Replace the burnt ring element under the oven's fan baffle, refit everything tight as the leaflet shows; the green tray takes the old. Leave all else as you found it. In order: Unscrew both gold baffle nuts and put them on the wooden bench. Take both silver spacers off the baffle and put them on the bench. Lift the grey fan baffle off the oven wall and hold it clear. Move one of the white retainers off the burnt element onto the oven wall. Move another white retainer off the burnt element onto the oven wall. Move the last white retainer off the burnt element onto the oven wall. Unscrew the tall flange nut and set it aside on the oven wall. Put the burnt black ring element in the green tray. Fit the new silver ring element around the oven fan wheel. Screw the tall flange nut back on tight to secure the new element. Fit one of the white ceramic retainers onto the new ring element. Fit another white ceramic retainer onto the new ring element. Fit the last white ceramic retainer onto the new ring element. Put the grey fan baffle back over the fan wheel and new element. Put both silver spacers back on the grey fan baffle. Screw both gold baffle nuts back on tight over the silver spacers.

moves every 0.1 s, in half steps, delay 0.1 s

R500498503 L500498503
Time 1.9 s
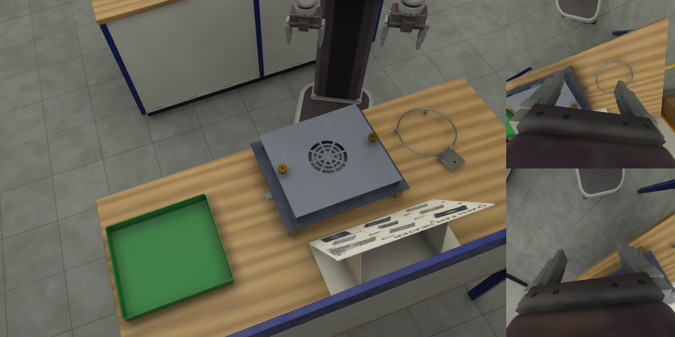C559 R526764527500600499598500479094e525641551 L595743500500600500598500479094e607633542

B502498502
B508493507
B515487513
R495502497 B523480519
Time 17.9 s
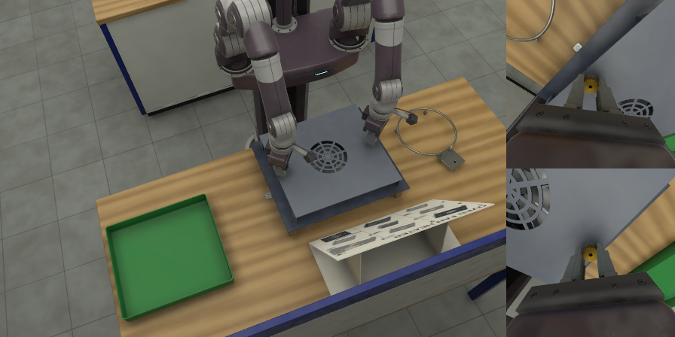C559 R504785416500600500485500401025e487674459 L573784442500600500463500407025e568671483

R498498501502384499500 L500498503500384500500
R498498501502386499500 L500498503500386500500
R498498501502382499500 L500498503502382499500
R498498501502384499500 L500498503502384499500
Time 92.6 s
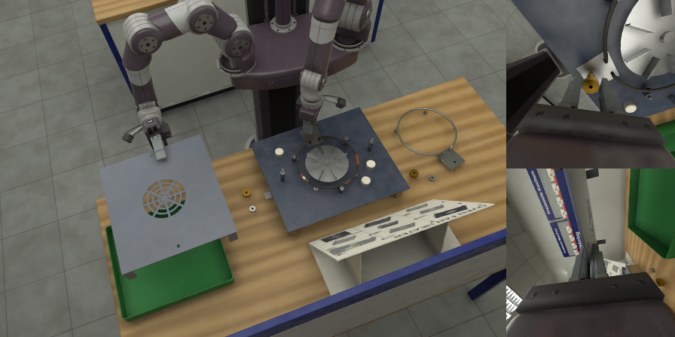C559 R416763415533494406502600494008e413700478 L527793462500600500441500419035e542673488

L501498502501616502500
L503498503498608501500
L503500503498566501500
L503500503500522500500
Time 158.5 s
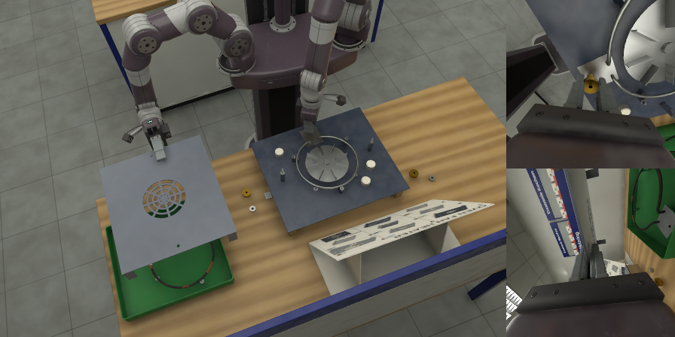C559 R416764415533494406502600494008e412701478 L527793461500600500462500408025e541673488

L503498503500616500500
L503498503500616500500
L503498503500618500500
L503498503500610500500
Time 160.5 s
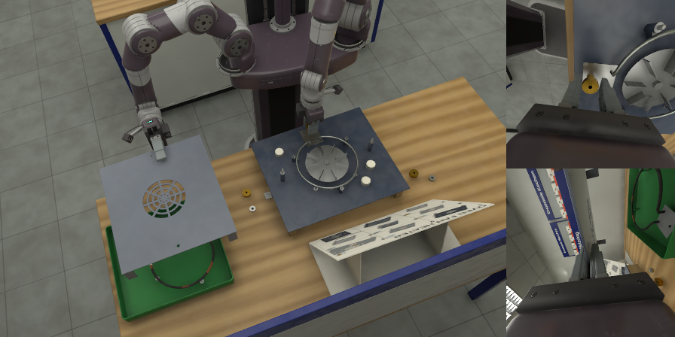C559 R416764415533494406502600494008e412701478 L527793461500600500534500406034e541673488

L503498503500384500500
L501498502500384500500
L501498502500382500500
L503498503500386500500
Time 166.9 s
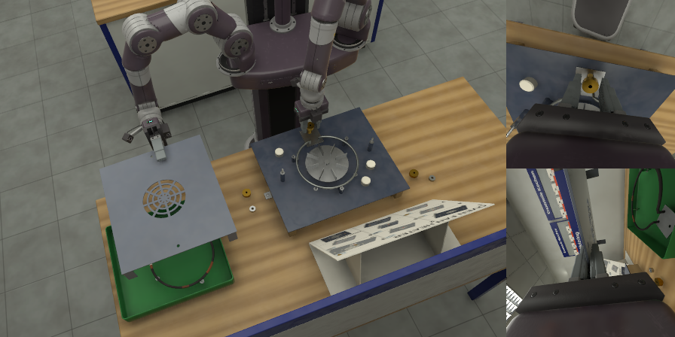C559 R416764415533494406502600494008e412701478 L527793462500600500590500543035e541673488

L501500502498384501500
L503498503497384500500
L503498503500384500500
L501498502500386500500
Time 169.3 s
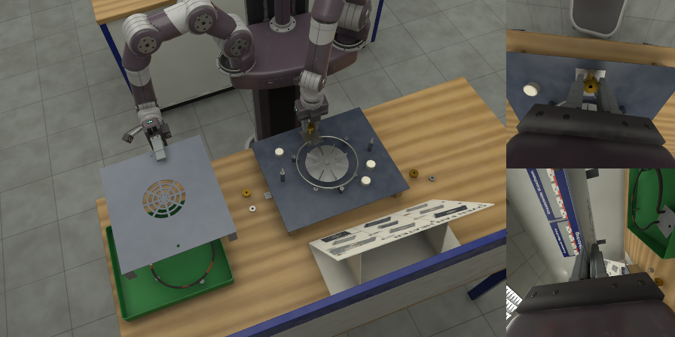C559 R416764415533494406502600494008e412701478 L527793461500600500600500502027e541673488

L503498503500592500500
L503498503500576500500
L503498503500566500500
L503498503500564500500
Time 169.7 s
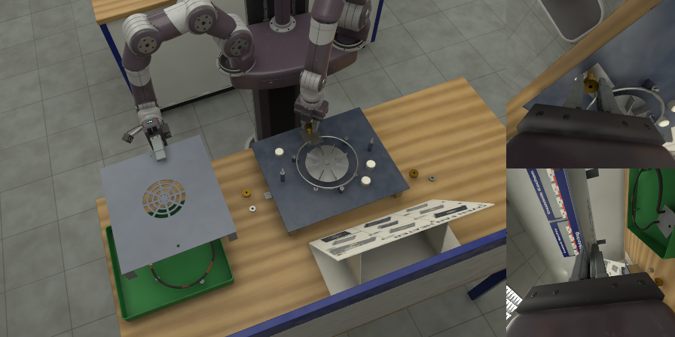C559 R416764415533494406502600494008e412701478 L527793461500600499586500448027e541673488

L503498503500564500500
L503498503502564499500
L503498503502562499500
L503498503500562500500
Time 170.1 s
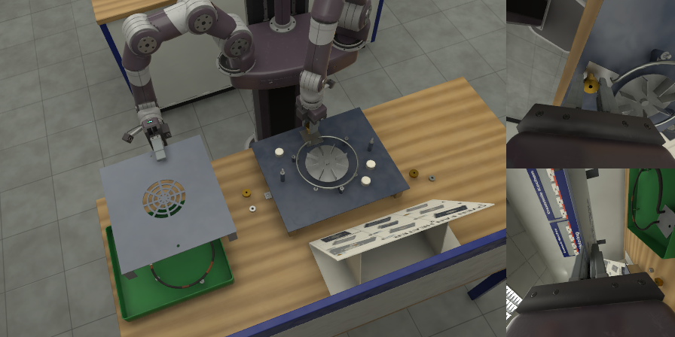C559 R416764415533494406502600494008e412701478 L527793461501600500546500411027e541673488

L503498503501564502500
L503498503501562502500
L503498503500564500500
L503498503500564500500
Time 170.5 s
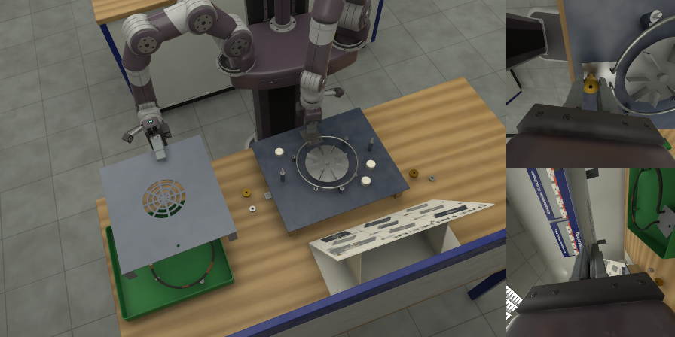C559 R416764415533494406502600494008e412701478 L527793461500600500499500400027e541673488

L503498503500562500500
L503498503500562500500
L503498503500548500500
R503496503 L503498503500498500500
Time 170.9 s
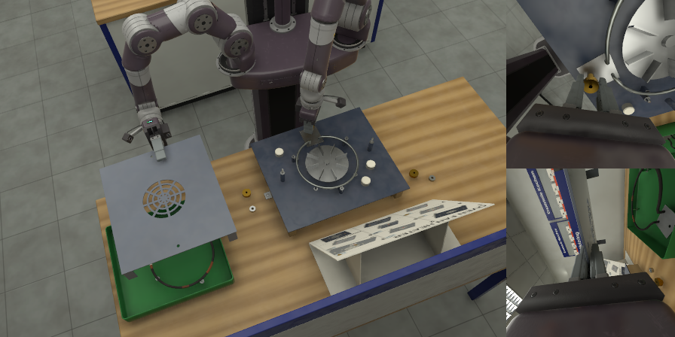C559 R416764415533494406502600494008e412701478 L527793461500600500459500409027e541673488

hold
hold
hold
hold
L501498502500500500514
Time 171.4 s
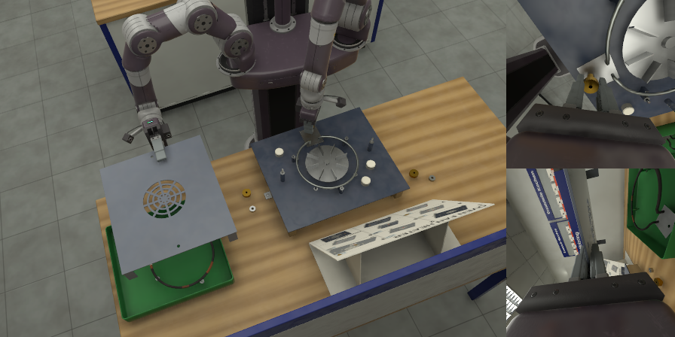C559 R416764415533494406502600494008e412701478 L527793461500600500466500406026e541673488

hold
hold
L503492503
L501480504
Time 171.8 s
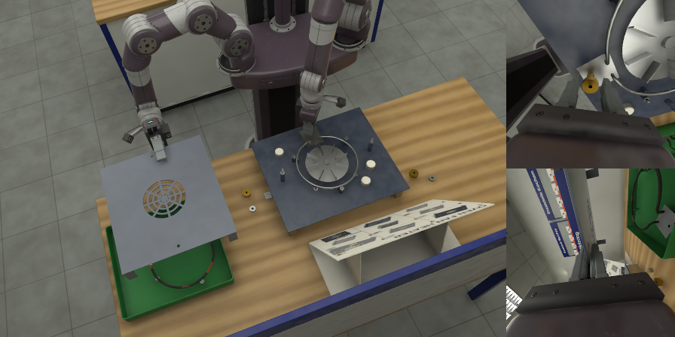C559 R416764415533494406502600494008e412701478 L527793461500600500466500406040e541673488

L490466495
L476456481
L453468464
L430494447
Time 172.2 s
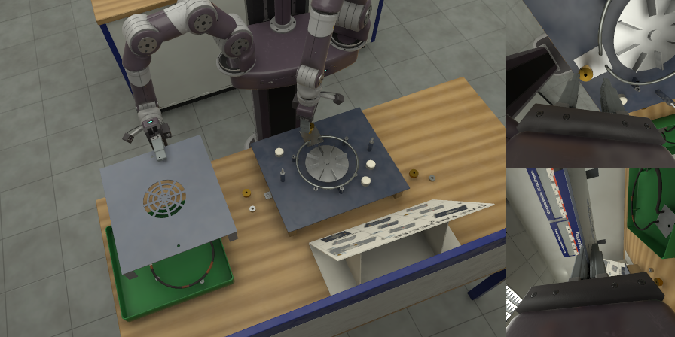C559 R416764415533494406502600494008e412701478 L521785457500600500466500406040e540670490

L420512439
L422518438
L435516450
L455512467
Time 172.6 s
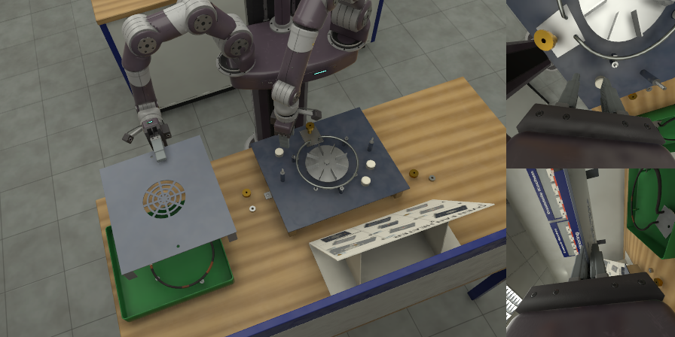C559 R416765415533494406502600494008e412701478 L504788444501600501466501406040e530679482

L474506483
hold
hold
hold
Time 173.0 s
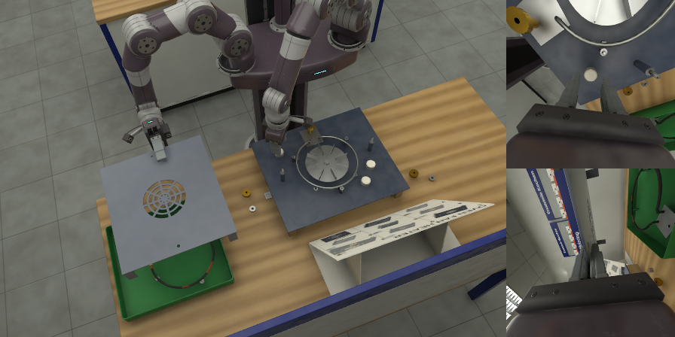C559 R416764415533494406502600494008e412701478 L501789442500600500466500406040e528682480

L501506502
L501512502
L503522503498500501500
L503528503
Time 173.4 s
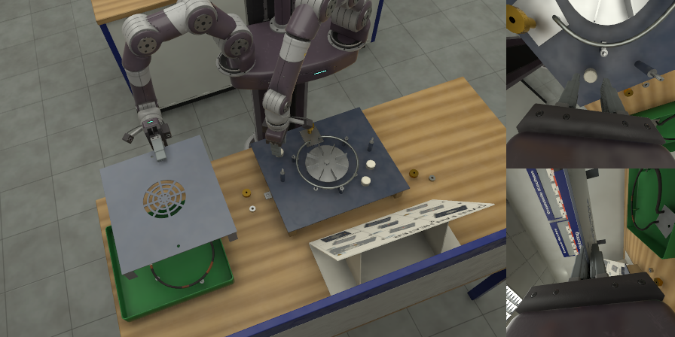C559 R416764415533494406502600494008e412701478 L501792442500600500466500406040e528683479

L503530503
L503528503
L503518503
L503512503
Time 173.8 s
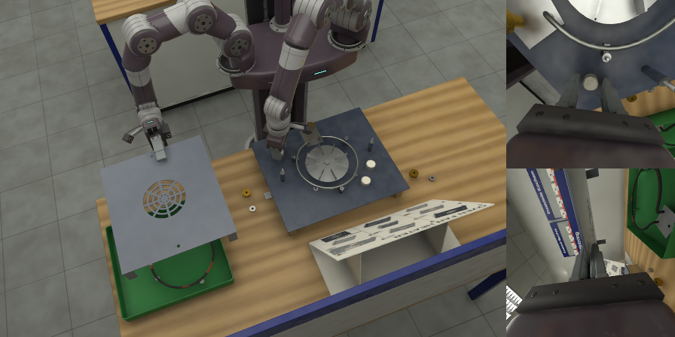C559 R416764415533494406502600494008e412701478 L501799442500600500466500406040e526687477

hold
hold
hold
L500498503
hold
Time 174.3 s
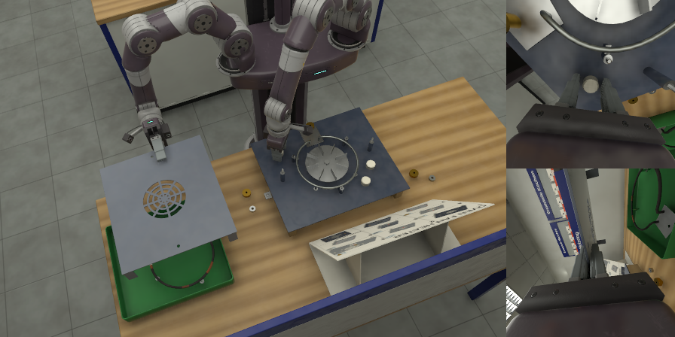C559 R416764415533494406502600494008e412701478 L501799442500600500466500406040e526688477

L500498503
hold
hold
L501498502500500500460
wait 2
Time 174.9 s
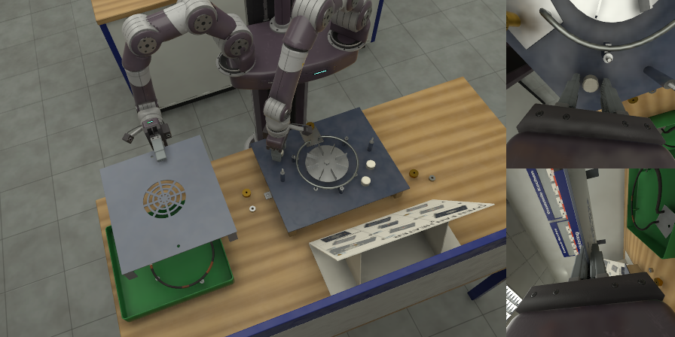C559 R416764415533494406502600494008e412701478 L500799442500600500466500406028e526688477

L501498504
L501496504
L503486503
L504474502
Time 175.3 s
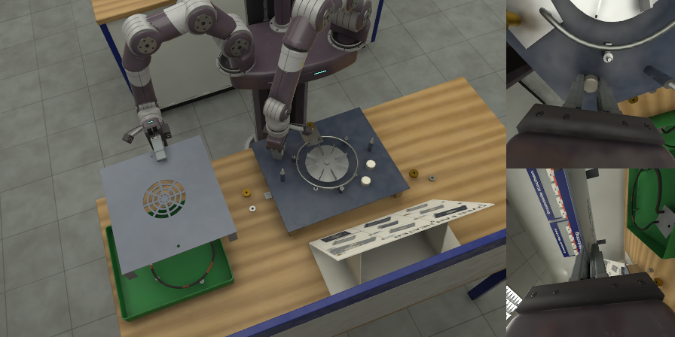C559 R416764415533494406502600494008e412701478 L500799442500600500466500406027e526687477

L513454494
L528440486
R503492503 L540438479
L546444473
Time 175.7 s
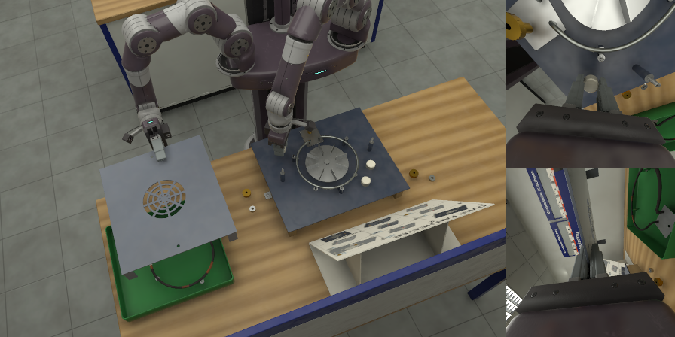C559 R416764415533494406502600494008e412701478 L504789439499600499466499406027e532680479

L541460477500500500500
L528476486
L513488494
hold
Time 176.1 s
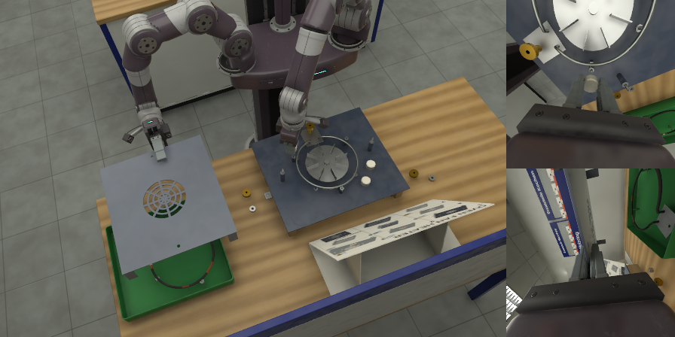C559 R416764415533494406502600494008e412701478 L511781434499600500466499406027e536677480

L503498503
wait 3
L503498503
L504498502
hold
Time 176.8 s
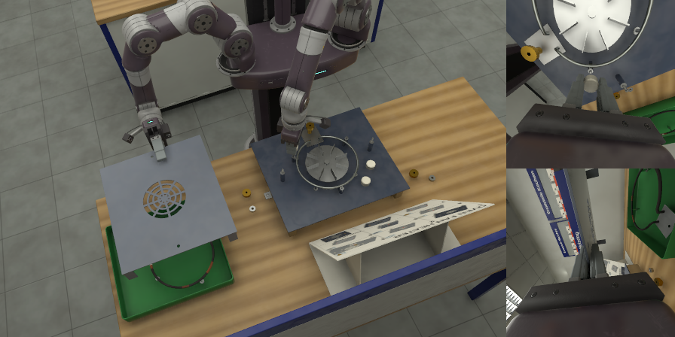C559 R416764415533494406502600494008e412701478 L512781434499600500466500406027e537677480

hold
hold
L501508504
L503520503
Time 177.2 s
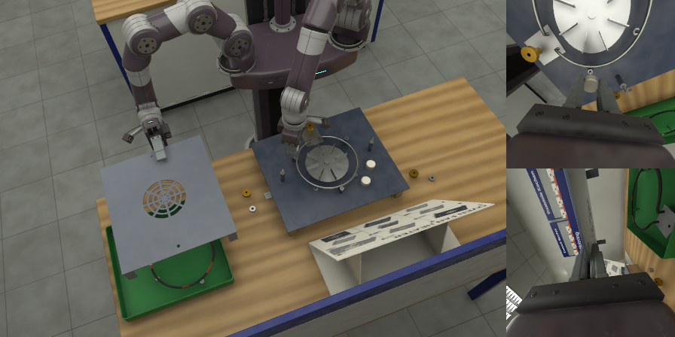C559 R416764415533494406502600494008e412701478 L512781434499600500466499406027e537677480

L503530503
L503536503
L503534503
L503524503
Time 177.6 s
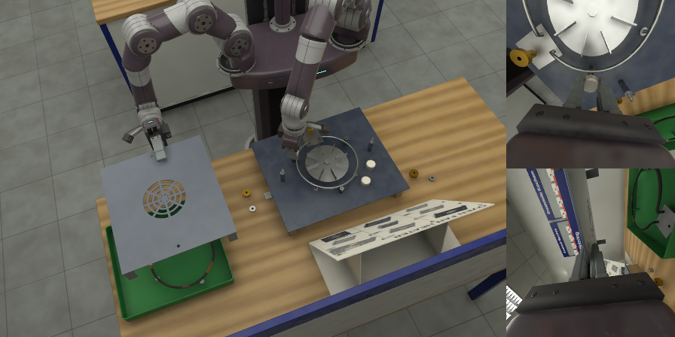C559 R416764415533494406502600494008e412701478 L512790434500600500466500406027e535682476

L503520503
L503520503
L503520503
L504514502
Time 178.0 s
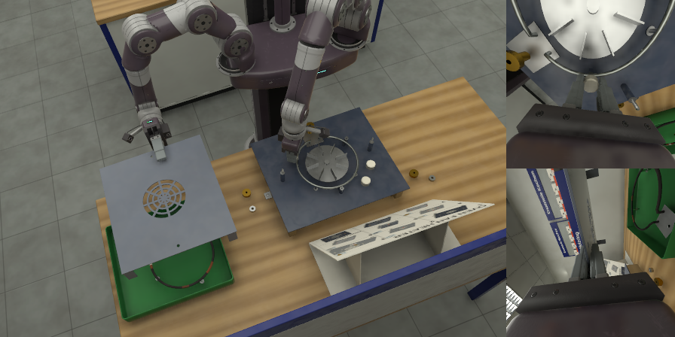C559 R416764415533494406502600494008e412701478 L512793434500600500466499406027e534684475

L504516502
hold
L504506502
L505496503
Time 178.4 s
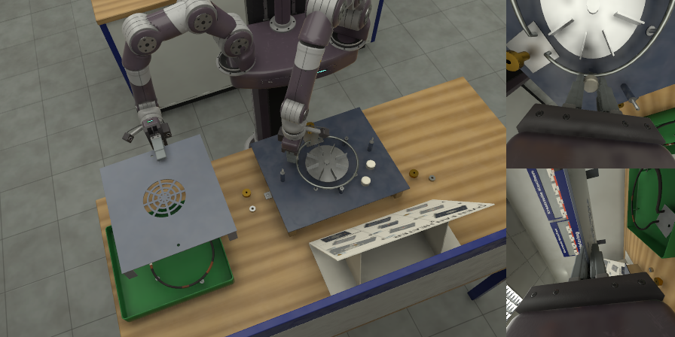C559 R416764416533494406502600494008e412701478 L512793434499600499466499406027e534684475

L505494503
hold
hold
hold
L503498503
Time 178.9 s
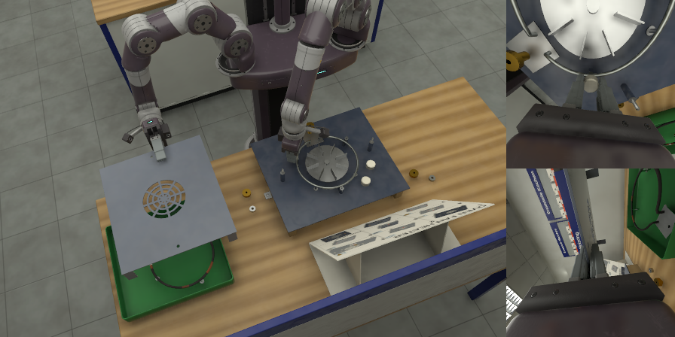C559 R416764415533494406502600494008e412701478 L512793434499600499466499406027e534684475

hold
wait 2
L501498502
hold
hold
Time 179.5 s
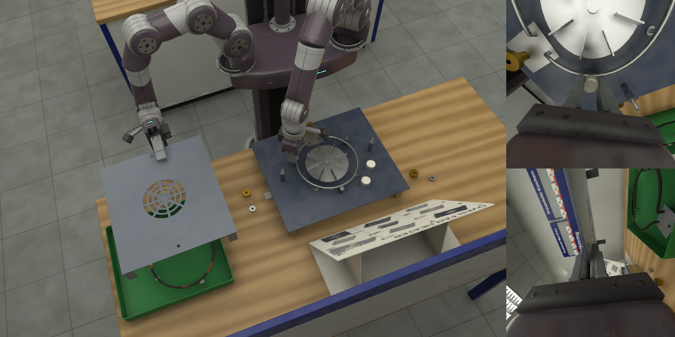C559 R416764415533494406502600494008e412701478 L512793434499600500466499406027e534684475

hold
L503498503500500500513
hold
hold
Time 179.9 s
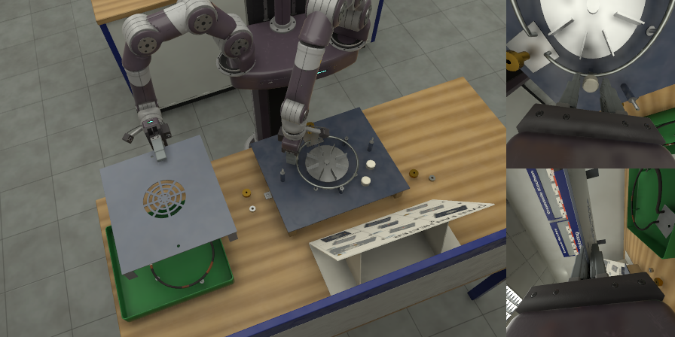C559 R416764415533494406502600494008e412701478 L512793434499600500466499406040e534684475

L503490503
L503476503
L517464498
L536456490
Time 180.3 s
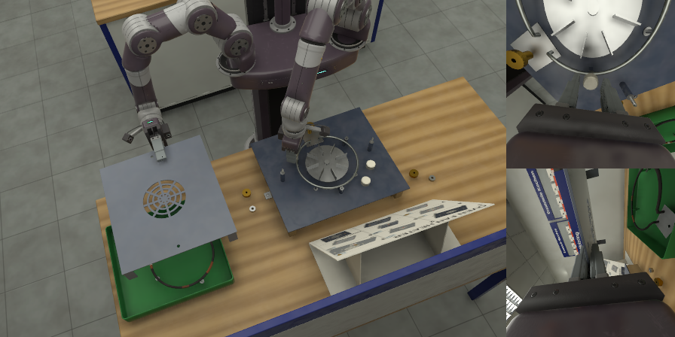C559 R416764415533494406502600494008e412701478 L513789434499600500466499406040e536681476

L562466477
L586488467
L599504464
L602510461
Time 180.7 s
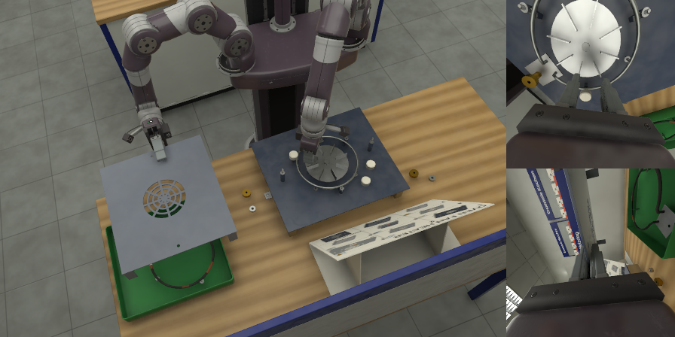C559 R416764415533494406502600494008e412701478 L530785427499600500466500406040e546679474

L602510461
L603510463
L602510464
L602510464
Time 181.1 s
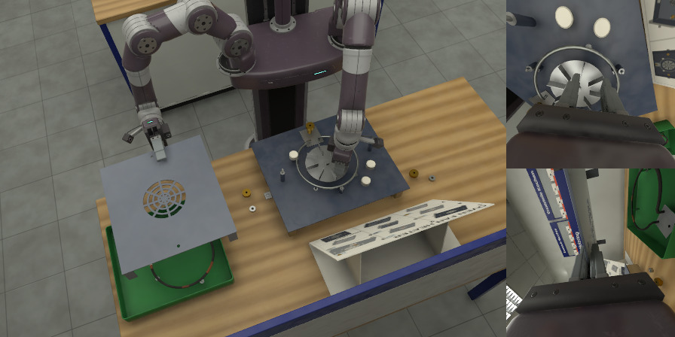C559 R416764415533494406502600494008e412701478 L552787418499600500466500406040e557683468

L586510467
L562508477
L538504488
L516500497
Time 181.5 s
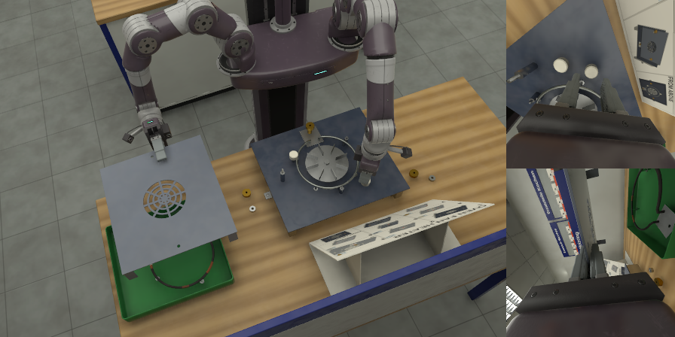C559 R416764415533494406502600494008e412701478 L566789412499600500466500406040e565687465

hold
hold
hold
L503504503
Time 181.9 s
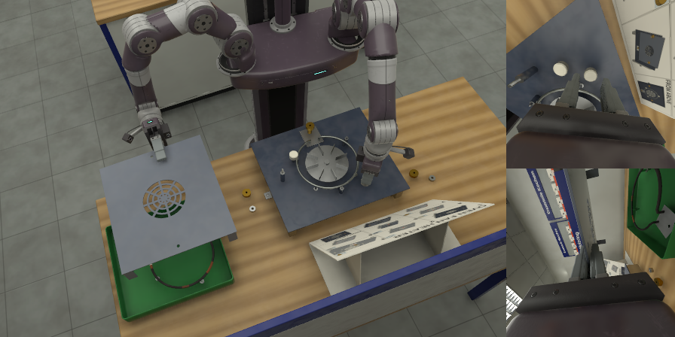C559 R416764415533494406502600494008e412701478 L566789412500600500466500406040e565687465

L500512503
L500522503
L500528503
L500530503
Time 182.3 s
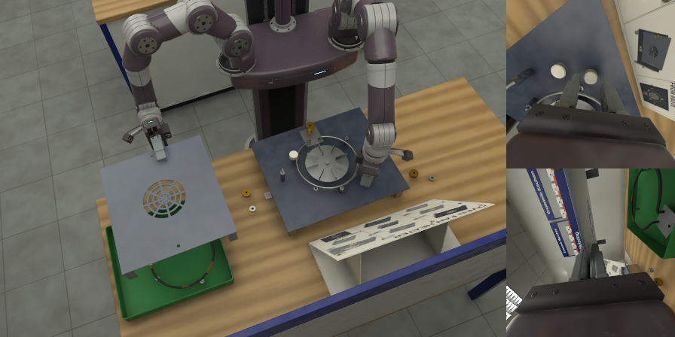C559 R416764415533494406502600494008e412701478 L566794412500600500466500406040e565690463

L501528504
L501520504
L503512503
L503504503
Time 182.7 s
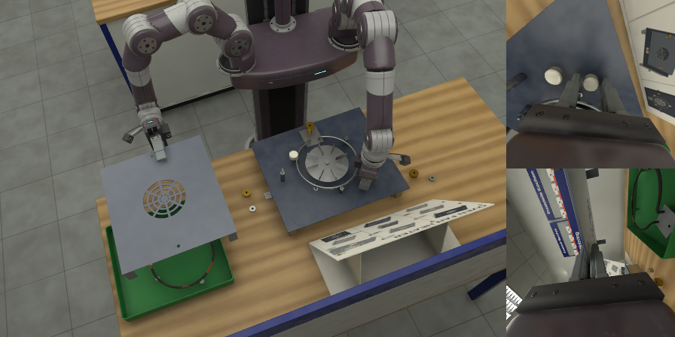C559 R416764415533494406502600494008e412701478 L566799412500600500466500406040e565693461

hold
hold
L501498502500500500460
hold
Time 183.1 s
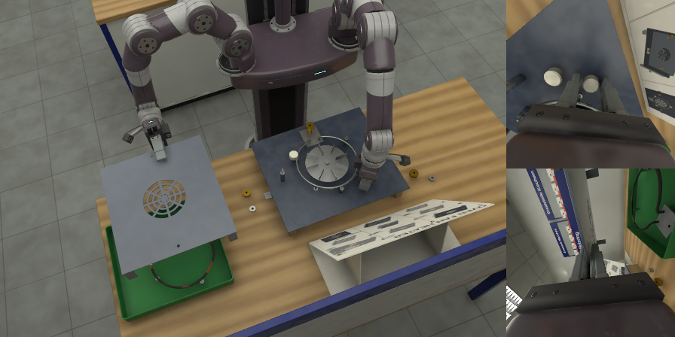C559 R416764415533494406502600494008e412701478 L566799412500600500466500406034e565693461

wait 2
L501496504
L501482504
L498464501
L482442495
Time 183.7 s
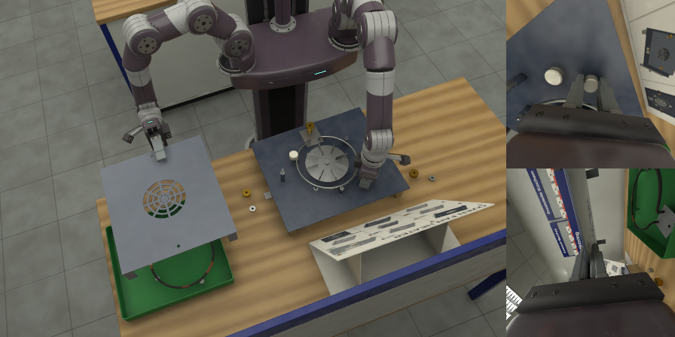C559 R416764415533494406502600494008e412701478 L566797412500600500466500406027e564691463

L461428486
L438436475
L425456470
L434474473
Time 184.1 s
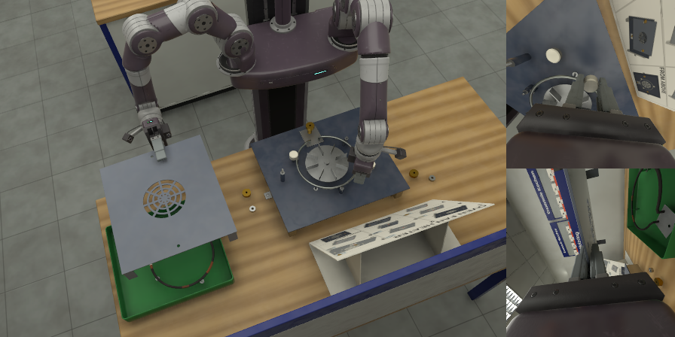C559 R416764415533494406502600494008e412701478 L558785409500600500466500406027e560687464

L454488484
L478494493
hold
hold
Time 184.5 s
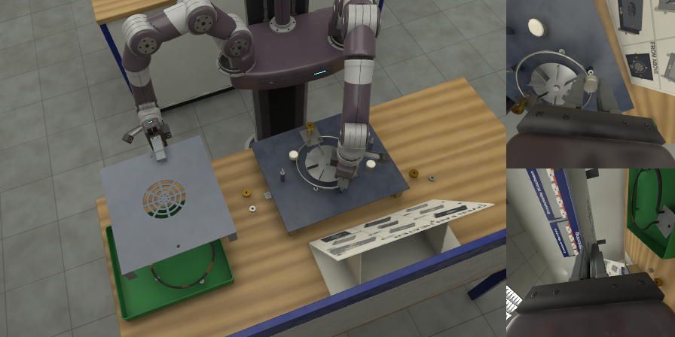C559 R416764415533494406502600494008e412701478 L547781404500600500466500406027e554688463

hold
L501508504
L501520504
L503530503
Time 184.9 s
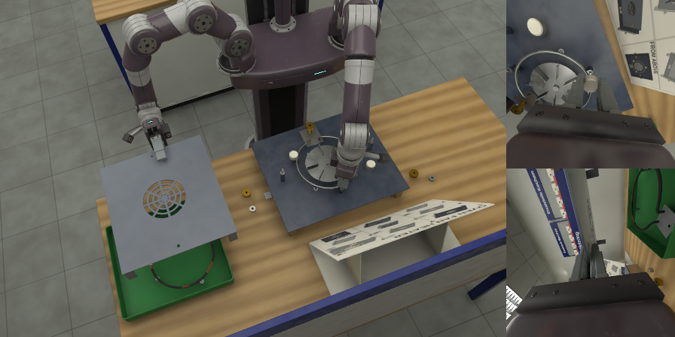C559 R416764415533494406502600494008e412701478 L547782404500600500466500406027e554689463

L503536503
L501534504
L501526504
L503520503
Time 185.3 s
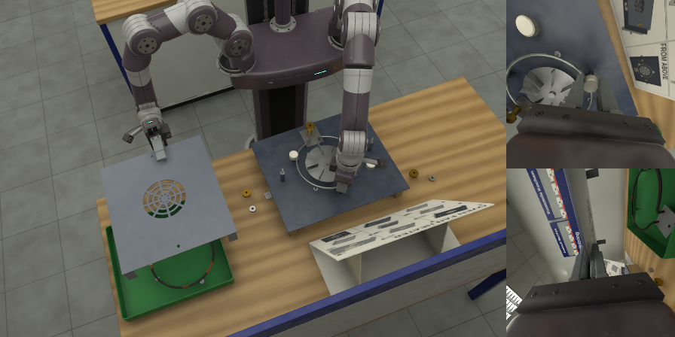C559 R416764415533494406502600494008e412701478 L547790404500600500466500406027e554693461

L503518503
L503516503
L503516503
L503518503
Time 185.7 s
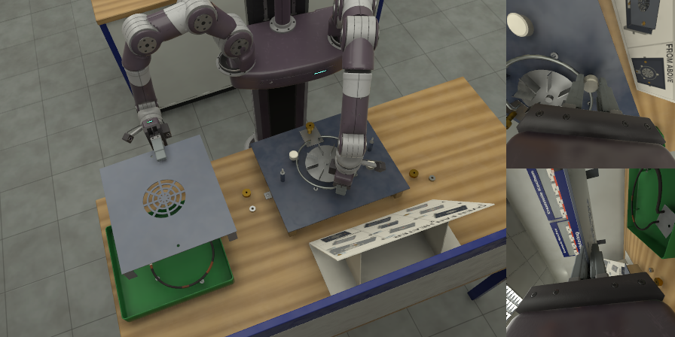C559 R416764416533494406502600494008e412701478 L547793404500600499466499406027e554695459

hold
L504506505
L504498505
L504496505
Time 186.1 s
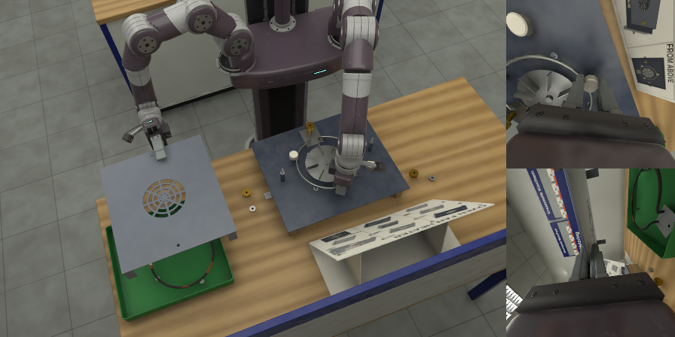C559 R416765415533494406502600494008e412701478 L547793404500600500466499406027e554694460

hold
hold
L504496505500500500513
hold
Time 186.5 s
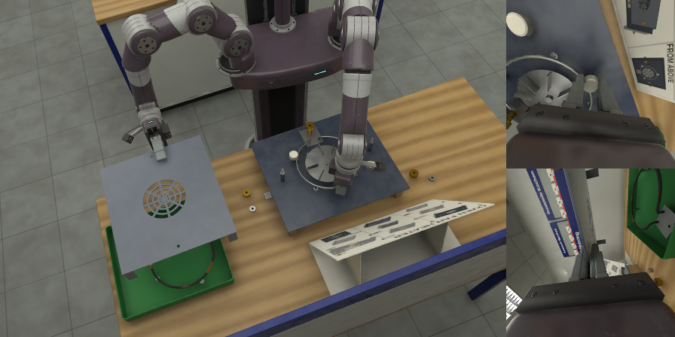C559 R416764415533494406502600494008e412701479 L547793404499600500466499406027e554694460

hold
hold
L501490502
L501480502
